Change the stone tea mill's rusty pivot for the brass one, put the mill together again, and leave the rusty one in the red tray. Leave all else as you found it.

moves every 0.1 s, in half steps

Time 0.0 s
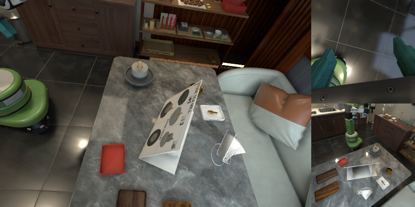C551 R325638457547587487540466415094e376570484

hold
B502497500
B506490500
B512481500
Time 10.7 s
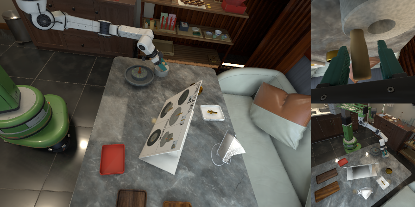C551 R544683481570572500501500600050e433647524

hold
hold
hold
R489494499
R477484498
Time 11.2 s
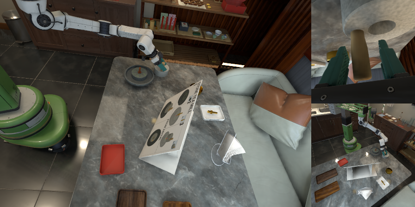C551 R543682480570572499501500600050e432647524

R459470501
R444460499500502500494
R428452495e468490542
R416450488501506502484
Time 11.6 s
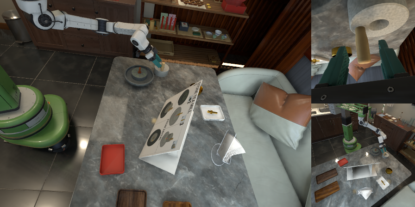C551 R532675480570571499502500600050e426647532

R403454480501510502500
R394464470500514500500e456504537
R388480463498516501500e453510534
R385496462499516502500e452514530
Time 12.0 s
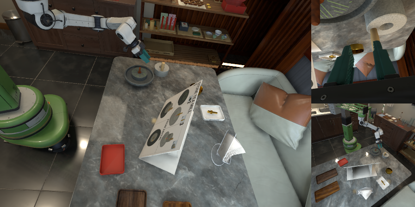C551 R510667474570571492511500599034e417647540

R390512463501516502500e453518526
R403520467501516502500
R428520474501512502500
R454516484
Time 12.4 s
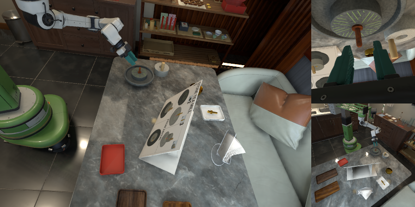C551 R489670468568572485522500598034e408652544

R477510492500504500500
hold
hold
hold
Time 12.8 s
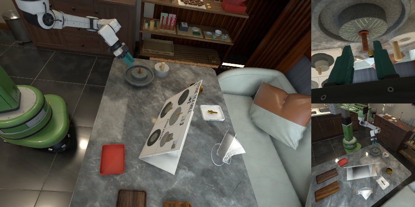C551 R486671467568572484523500597034e406653544

R510506497
R521516494
R535528490
R543534490
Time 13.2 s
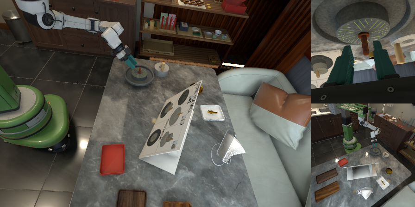C551 R492676465568572484523500597034e408655543

R541532491
R533526493500500500466
R524518495
R513510496
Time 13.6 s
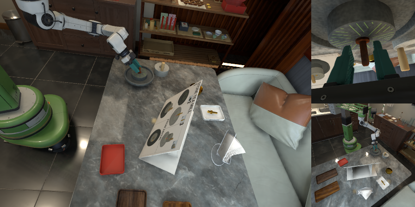C551 R499681464567572484523500597034e411657539

hold
hold
R500500500
hold
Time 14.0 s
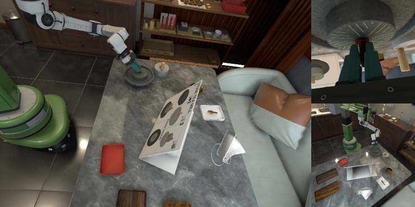C551 R499681464568572484523500597011e411657539

hold
hold
R499494498
R499486498e507486504
R499472498
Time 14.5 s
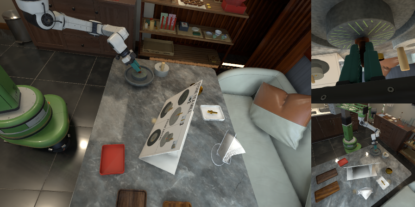C551 R499680464568572484523500597011e412656539

R499460496498500501500
R494452487495502504500
R490448472490506507500
R482456451483508515500
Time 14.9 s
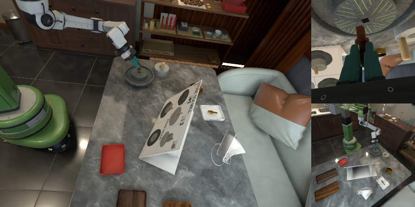C551 R498671461565573480525504597011e416652539

R473468427477512523500e537488475
R464482400472514533500e547496460
R457492385470514540500e553508444
R457500377473510545500e559510429
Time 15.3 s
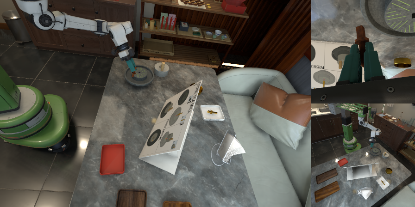C551 R491666441544580460530529591011e426651530

R459504377476504548500e560506419
R463506375481496549500e559504413
R468508378484488548500e555502408
R474508378488478547500
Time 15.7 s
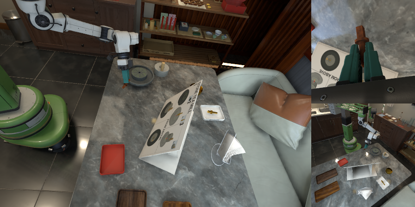C551 R482668415515584449513550586011e438651511

R477510382490470546500
R481512383490462544500
R486512385491458542500e522506415
R489512389491454540500
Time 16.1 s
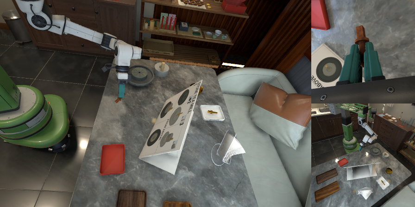C551 R478670389500583445472553580011e446652491

R493512394489450536500
R496512397487448535500
R496512399487448535500
R498512399487448535500e497510432
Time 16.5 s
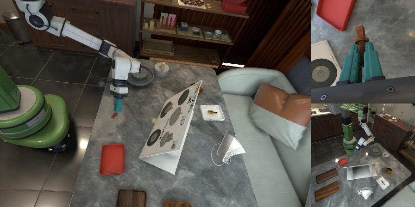C551 R477673366499579438432545558011e446655474

R500514398485448533500e494510433
R502512398485448533500e489510432
R502512398483448534500e486510429
R504514395482448532500e482510428
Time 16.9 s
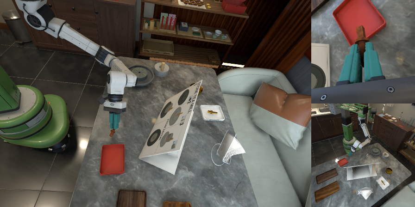C551 R477676344504572431406527523011e444657458

R504514395481450530500e479506427
R504512403481454528500e480502431
R504510420484460523500
R505506443488472516500
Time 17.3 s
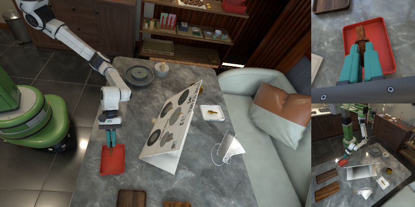C551 R477680323513565425401506488011e440657443

R504502462491482511500
R503500482495490505500
hold
R502496501
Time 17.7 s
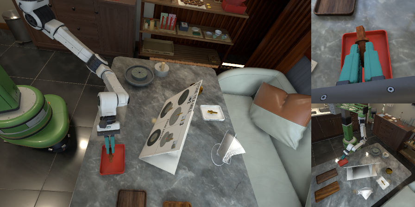C551 R477680318516563424402499479011e438657439

hold
hold
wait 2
R501498502
hold
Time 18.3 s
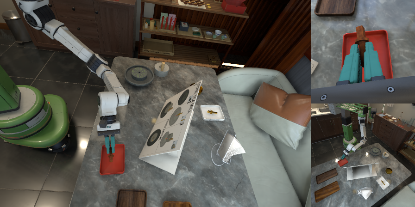C551 R477680318516563424402500479011e439657439

hold
hold
R500514500
R502530499
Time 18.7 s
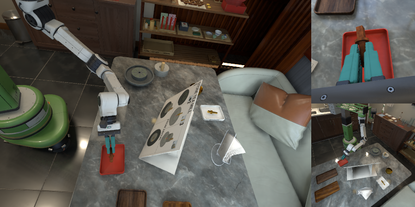C551 R477682318516563424402500480011e438657439

R502548499
R504558501
R502556501
R502542501
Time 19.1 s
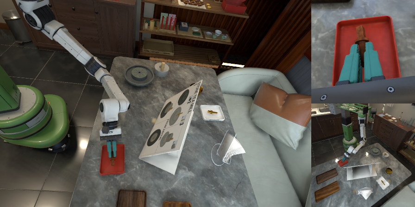C551 R478693318516563424402500480011e435662438

R500526500
R500514500500500500519
hold
hold
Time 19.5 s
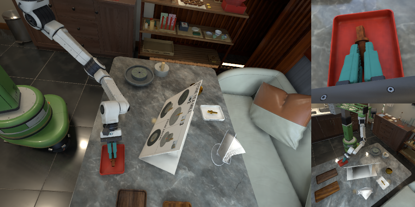C551 R478696318516563424402500480011e434663438

hold
hold
hold
hold
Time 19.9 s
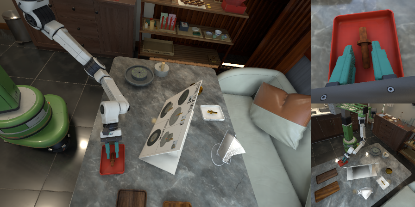C551 R478696318516563424402500480030e434663438

hold
hold
hold
R498488501
R498474501e510488506
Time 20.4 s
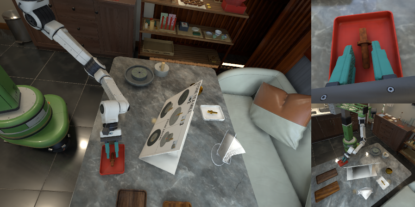C551 R478695318516563424402500479030e434663438

R501456502e517480508
R502442508501502498500
R506440527505510496500
R510446551507516494500
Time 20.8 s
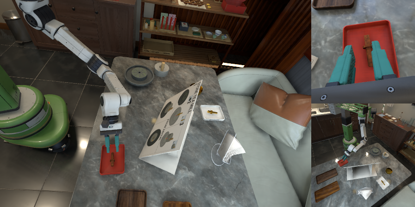C551 R479683322514565425401502484030e438659441

R516462581512524490500
R522476602516532489504
R526484615517536487500e526486570
R528490621519540486515e524480570
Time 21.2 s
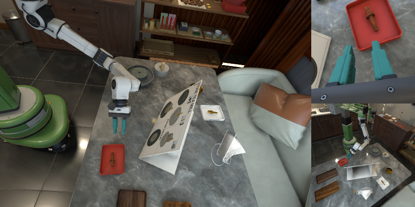C551 R484678345504572430401512508030e443657454

R529490625521542486500
R531492624521542486500
R533490624521542486500
R533492626521542486500
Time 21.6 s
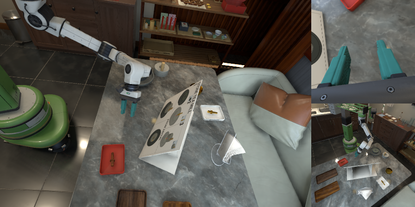C551 R491676371493582443410519539045e447652467

R535490625522542483500
R535490625522542483500e517456551
R535488625523542485500e515452552
R538490628523544485500e512452549
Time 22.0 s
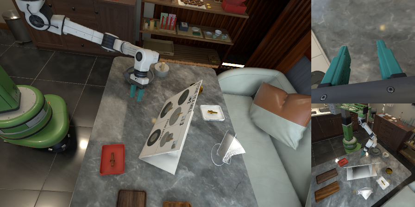C551 R499674398488591459429521568045e451644478

R540488626522544483500
R542488625522542483500
R539488624523542485500
R539488624523544485500
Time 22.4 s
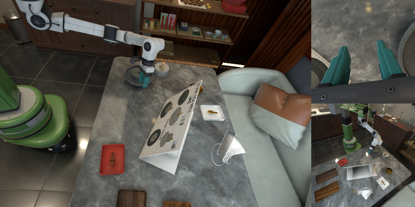C551 R507672425489597478457515589045e452635488

R540488626522544483500
R541486623520542484500e495458549
R538486612519536486500
R531488595517532487500
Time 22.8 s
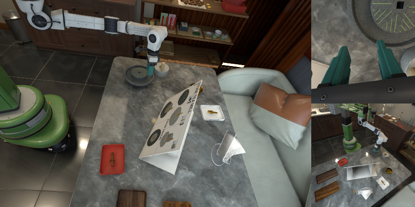C551 R516669450496600495486505599045e451627498

R521492569512524490500
R515494546509516493500
R508498521
hold
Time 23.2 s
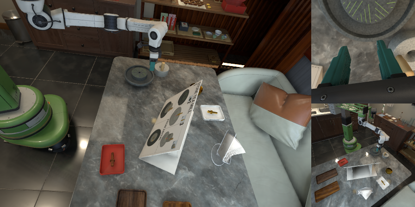C551 R518668459500600500496500600045e450624502

hold
hold
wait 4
B501499500
B503497500
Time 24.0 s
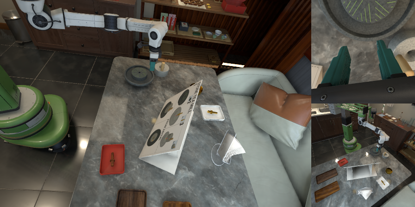C551 R519668458500600500496500600045e450624502

R499500498 B507495500
B511492500
B514489500
B517486500
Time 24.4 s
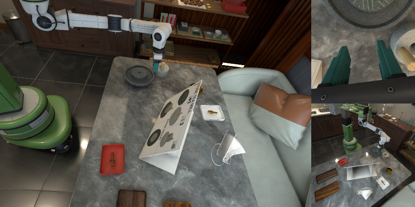C551 R525668456500600500496500600045e456625501

B520484500
B523482501
B526479501
B529477500
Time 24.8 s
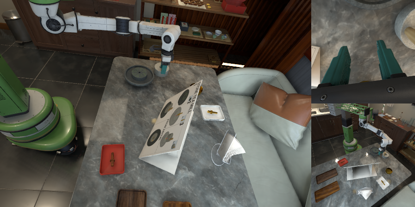C551 R539668453500600500496500600045e468625497

B531476500
B533474500
B535472500
R500500500 B536471500
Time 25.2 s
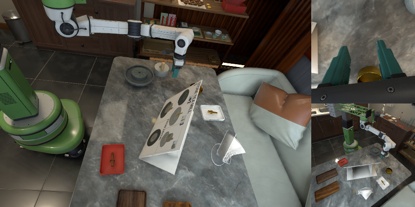C551 R557668448500600500496500600045e486625492

B537471501
B538470501
B539470500
B539470500
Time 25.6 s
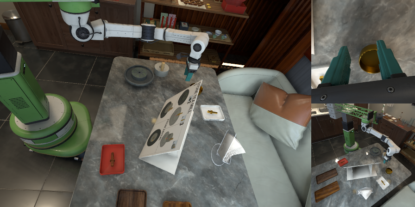C551 R578668442500600500496500600045e507625487

B538470500
B537470500
B536471501
B535473501
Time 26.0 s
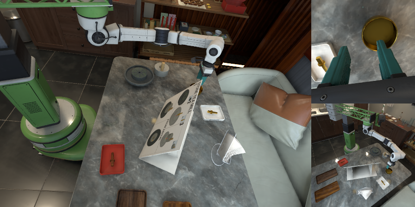C551 R598668437500600500496500600045e527625481

B534474500
B531475500
B529477500
B527479500
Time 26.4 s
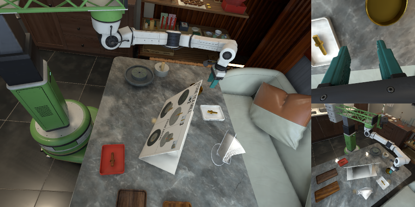C551 R615668433500600500496500600045e545625477

B524481500
B520484500
B517486500
B515488500
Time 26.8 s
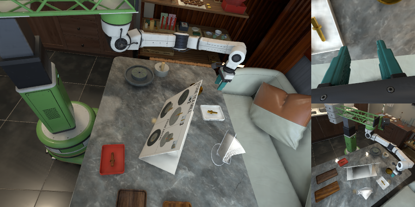C551 R626668430500600500496500600045e556625474

B511491500
B507495500
B504498500
hold
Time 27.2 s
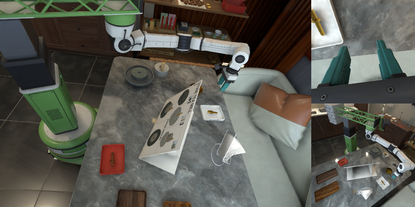C551 R629668429500600500496500600045e561625473

hold
R499500498
R497504488
R490510474
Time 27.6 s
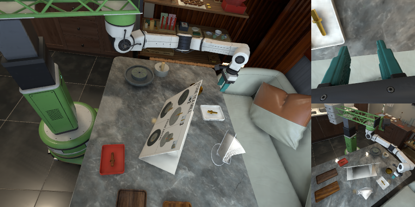C551 R629669427500600500496500600045e561625472

R484520450
R479530433
R475536420
R473538418
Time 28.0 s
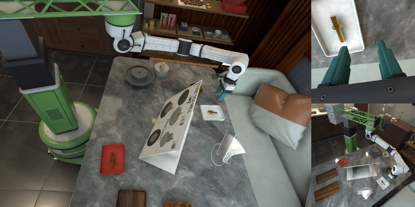C551 R624676412500600500496500600045e562629467

R474538422
R480536435
R487528454
R492516471
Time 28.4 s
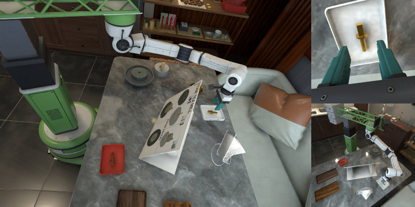C551 R620682400500600500496500600045e563634459

R496508487e501498496
hold
hold
hold
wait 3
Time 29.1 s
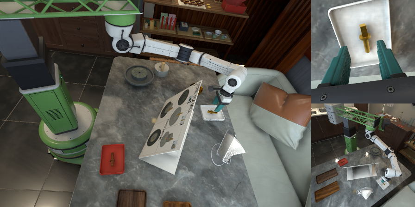C551 R620683399500600500496500600045e563634458

hold
hold
R511512503
R522528504500500500487
R526546505
